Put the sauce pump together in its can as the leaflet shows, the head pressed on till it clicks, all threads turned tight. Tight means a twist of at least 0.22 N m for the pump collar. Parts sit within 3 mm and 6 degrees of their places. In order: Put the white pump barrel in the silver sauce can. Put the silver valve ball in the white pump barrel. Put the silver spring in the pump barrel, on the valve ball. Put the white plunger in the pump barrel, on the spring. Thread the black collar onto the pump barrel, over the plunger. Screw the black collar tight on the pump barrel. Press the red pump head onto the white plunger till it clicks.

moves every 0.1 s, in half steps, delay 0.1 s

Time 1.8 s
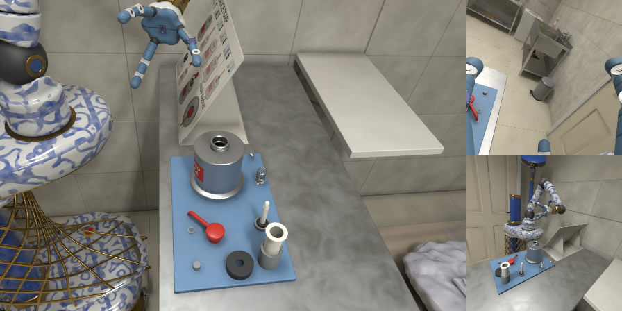C543 R467575400495514401400498505142t500418647i571541647m429541647e409517445

hold
B499498500
B495492500
B490484500
B485476500
B481469500
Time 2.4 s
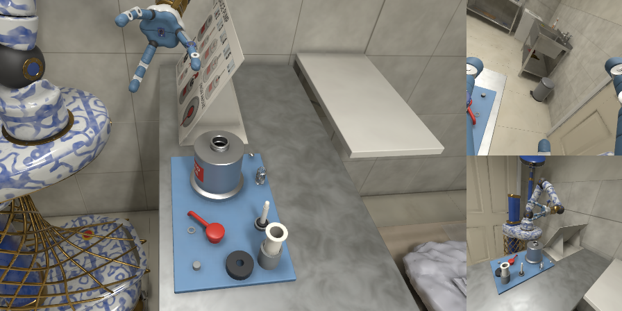C543 R467575395495513401400498505142t500418647i571541647m429541647e409517441

B477465500
B475461500
B474460500
B475459500
B476461500
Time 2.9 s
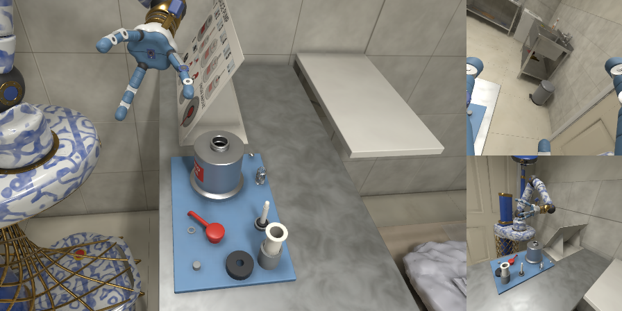C543 R466575371495514401400498505142t500418647i571541647m429541647e408517419

B478465500
B481470500
B485476501
B490484501
B495492500
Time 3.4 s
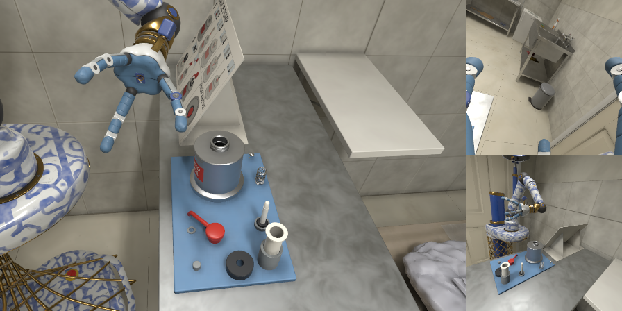C543 R466575352495514401400498505142t500418647i571541647m429541647e408517399

hold
hold
hold
hold
hold
R500500500501500497500
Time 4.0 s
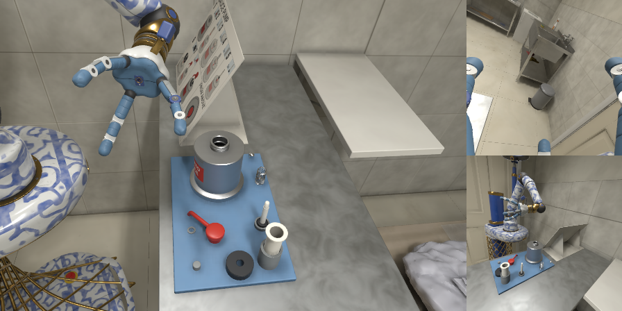C543 R466575351495514401400498505142t500418647i571541647m429541647e407517396

R501504497501500493500
R503506496505500487500
R505508496506502479500
R504512494507504472500
R505516493510504466500
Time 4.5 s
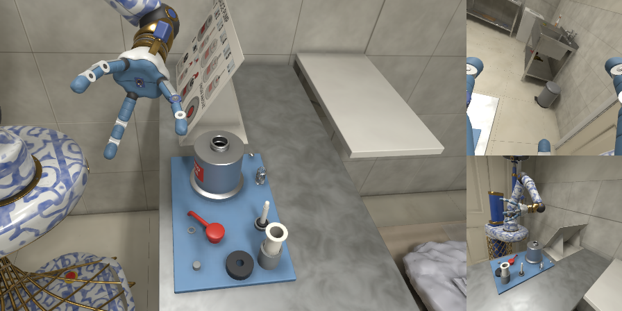C543 R466577350496517401400508506142t500418647i571541647m429541647e407517395

R507518492512504461500
R509520491515506453500
R510524493517510447500
R510526493518512442500
R510528493520514437500
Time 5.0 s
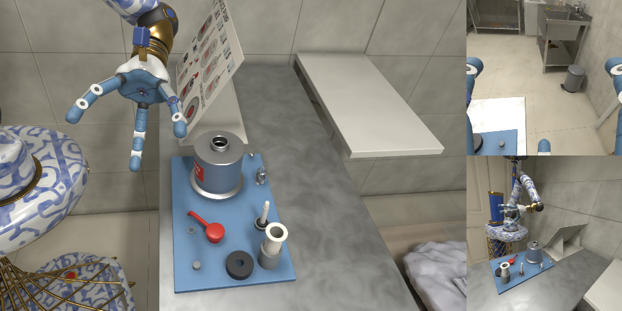C543 R468582349499529404411544514142t500418647i571541647m429541647e406516393

R513530494523518433500
R513530496525524428500
R514530497529528423500
R515532499533532422500
R517532503535536421500
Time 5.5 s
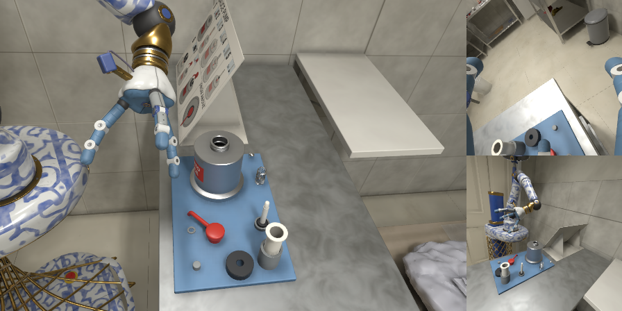C543 R472591347506547412458581540142t500418647i571541647m429541647e404514387

R519530506537540420500
R519530506540546418500
R518528509543552419500
R520524513545556420500
R521522516550560420500
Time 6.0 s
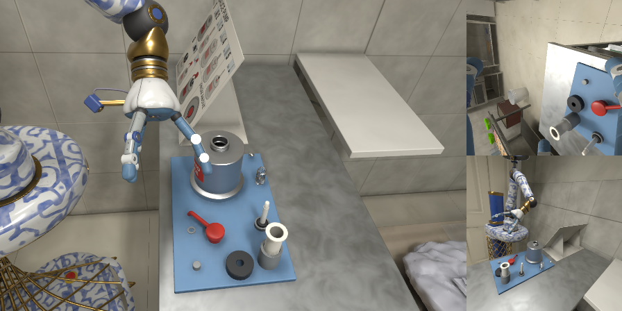C543 R476599349515564425530569566142t500418647i571541647m429541647e401513380

R521520516552564424500
R522516518554566429500
R523510520558568432500
R523506520560570435500
R523504520561570439500
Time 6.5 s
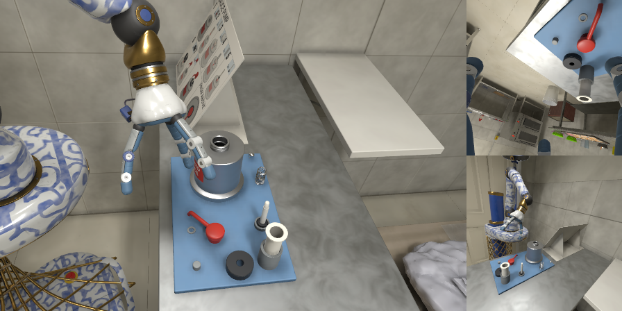C543 R483606355531580448592488536142t500418647i571541647m429541647e397512372

R524500522563572442500
R522496523564570449500
R522492523565568455500
R521490521567566459500
R520486519566564461500
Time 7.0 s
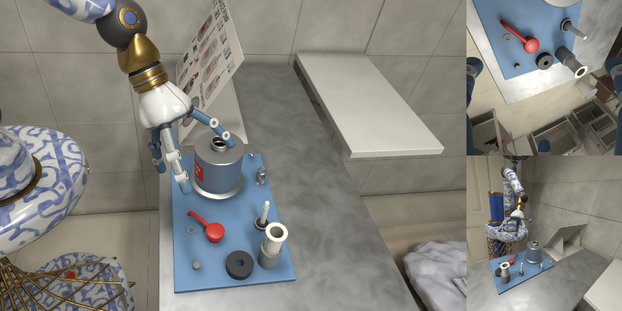C543 R489606361544584469577446465142t500418647i571541647m429541647e393512365

R518484518564562467500
R517482516562556472500e482502477
R516482514561552475500e484504477
R515482513556548477500e486504480
R512480512553544481500e485504483
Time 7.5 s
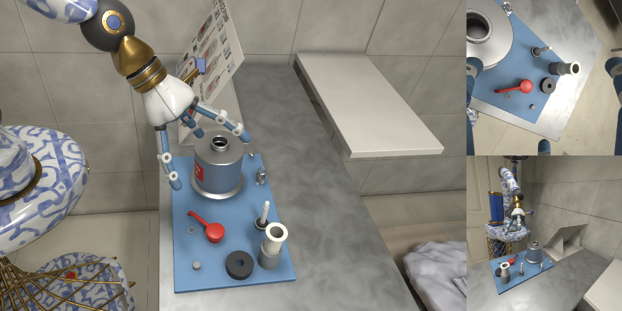C543 R495602367558581488524469408142t500418647i571541647m429541647e388512360

R510480511550540484500e486502485
R510482506545534487500e488502488
R510484506539530490500e491502491
R508486507536526491500e491502491
R505486506530520492500e491502491
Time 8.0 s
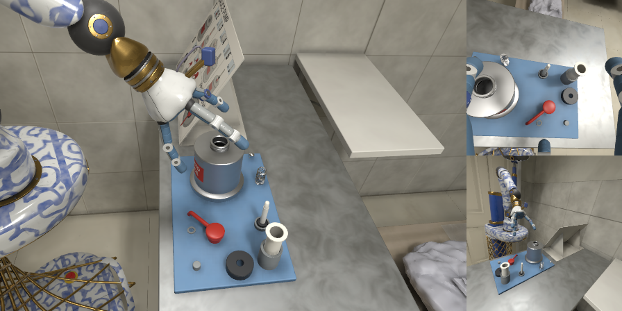C543 R498597369567574500485513402142t500418647i571541647m429541647e385513357

R504490503523516493500e493502495
R503492501516512497500
R503496501510506497500
hold
R500500500
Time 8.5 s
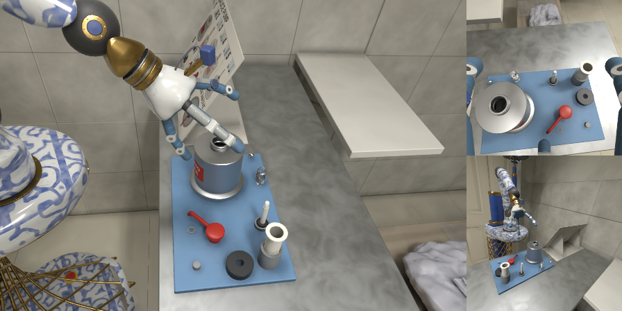C543 R499594371571570504471535411142t500418647i571541647m429541647e383513355

hold
hold
R515500486499500507500t500501500i499500500m501500500
R532500473498500514500t500507500i494497500m506497500
R543504466497498521500t500512500i490494500m510494500
R542504464496498524500t500511500i491494500m509494500e564508476
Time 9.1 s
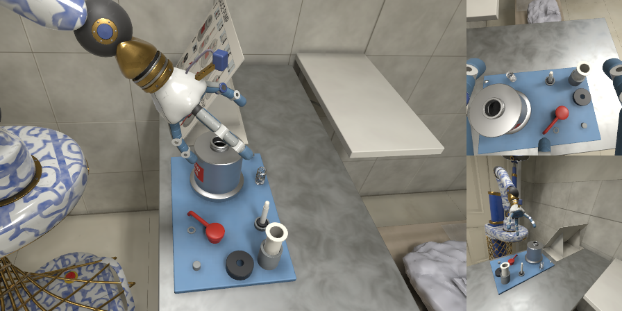C543 R503595367567574505469533411138t500423647i566539647m434539647e387514353

R542504464494496525500t500508499i491495499m509495499e567512474
R542506464495496527500t500506500i491495500m509495500e571518468
R543510466496498529500t500505500i490495500m510495500e578526460
R543512466496498529500t500506500i490494500m510494500
R542514464496496529500t500507500i496498500m504498500
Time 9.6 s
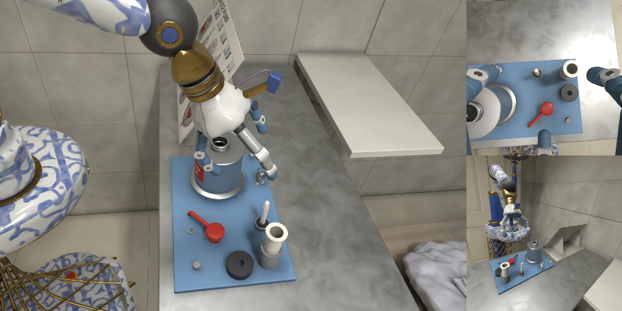C543 R513597359548587504466523409109t500435647i553531647m447531647e406518344

R541518465494496529500t500508500i496498500m504498500
R540520467494498529500t500508500i497498500m503498500
R540524467496498529500t500509500i483490498m517490498
R536528469498496528500t500498500i499499500m501499500
R534532470497496526500t500501500
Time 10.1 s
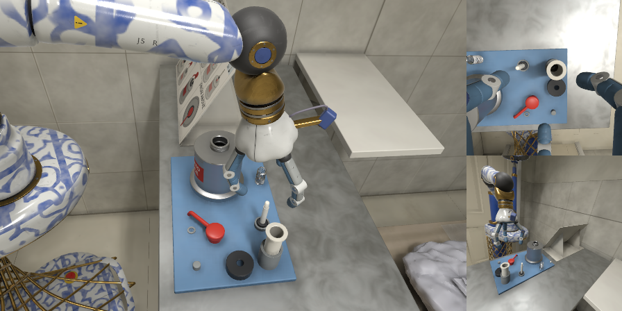C543 R524603349520598502464509407078t500449647i539523646m461523646e429531335

R531538476496496524500
R524544481497498521500t500502500
R514544489497498517500
R508538494497498512500
R502522499
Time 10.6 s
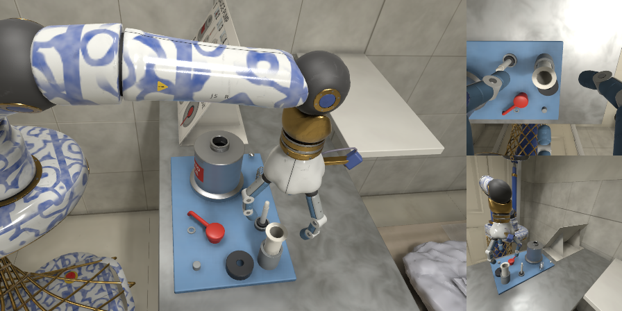C543 R530613344501600501466501406088t500448647i545526647m455526647e448547335

hold
R499498498500500500500
hold
hold
R499520503t500503500i498499500m502499500
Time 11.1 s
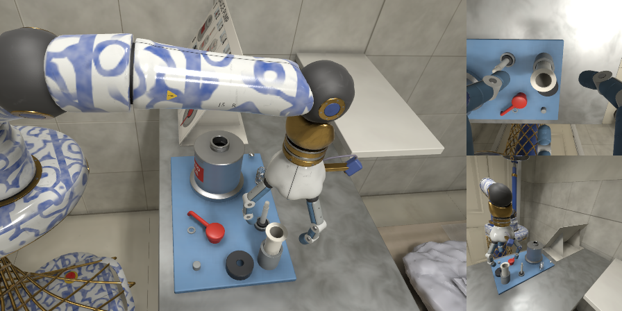C543 R530615344498600500467499406088t500448647i545526647m455526647e450549336

R500542504497500499500t500508500i493496500m507496500
R502556504t500512500i490494500m510494500
R501556502t500512500i490494500m510494500
R500552500t500501500i498499500m502499500
R500542500t500514496i482490495m518490495e505524482
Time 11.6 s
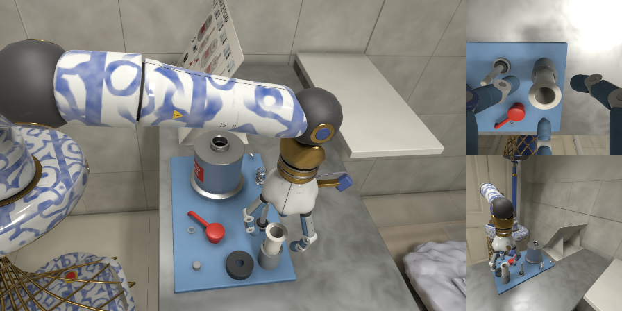C543 R530627344498600499467498406065t500461647i535520647m465520647e451552334

R500524500t500503500i498499500m502499500
Rt500505499i493496499m507496499
Rt500497502i503502502m497502502
R500500500t500499501
Rt500501501i499499501m501499501
Rt500508500i493496500m507496500
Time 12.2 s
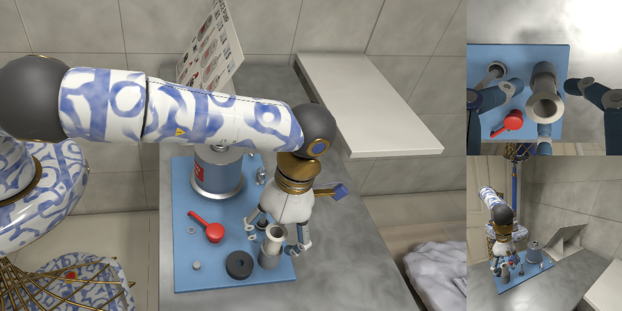C543 R530632344498600499467498406053t500465647i529517647m471517647e451555332

Rt500513500i489494500m511494500
Rt500513500i489494500m511494500
Rt500502499i497498499m503498499
Rt500505498i493495497m508495497
Rt500509496i488493494m512493494
Rt500512495i486492493m514492493
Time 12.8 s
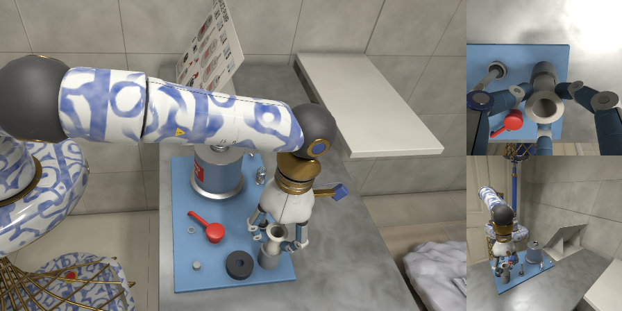C543 R530632344498600499467498406029t500477646i519511646m481511646e451555332

R500496500t500511496
R500478500t500510496
R498456501
R498430501
R497414504
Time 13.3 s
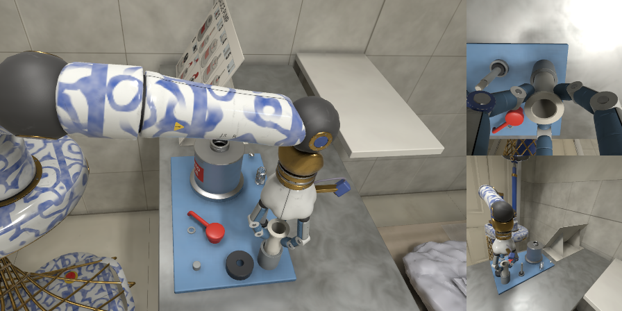C543 R530627344498600499467498406026t500479646i518510646m482510646e451554333

R489414519501498502500
R478420537
R467426561500498500500
R457434577500498500500
R454442587500496500500
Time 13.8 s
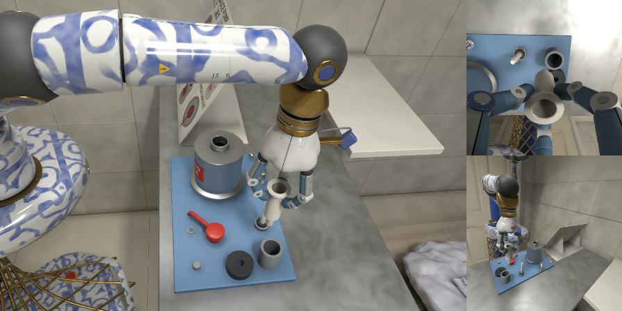C543 R527608349498600499467499405026t500479646i518510646m482510646e446544337

R451450591501496502500
R447458593501496502500
R446464595
R445472598501498502500
R447480597501496502500
